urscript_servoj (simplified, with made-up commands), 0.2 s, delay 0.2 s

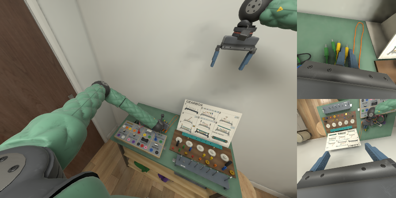R joints 114 42 -93 105 -70 98 -116, 725 -152 648, 0 0 -100, 0 100 0, 110. L joints 76 33 -125 102 -4 -51 -68, 778 93 22, 76 -22 -62, -27 -96 0, 11. Torso joints 896. Camera 147 30 826, 72 28 -63, 36 -93 0
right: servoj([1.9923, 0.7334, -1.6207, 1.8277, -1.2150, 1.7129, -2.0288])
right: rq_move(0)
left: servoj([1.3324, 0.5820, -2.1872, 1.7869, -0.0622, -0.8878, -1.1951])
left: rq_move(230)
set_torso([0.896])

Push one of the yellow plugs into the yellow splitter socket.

right: servoj([1.9944, 0.7336, -1.6196, 1.8287, -1.2134, 1.7143, -2.0277])
left: servoj([1.3308, 0.6829, -2.0736, 1.9245, -0.0079, -0.9869, -1.0083])
left: rq_move(255)
set_torso([0.895])
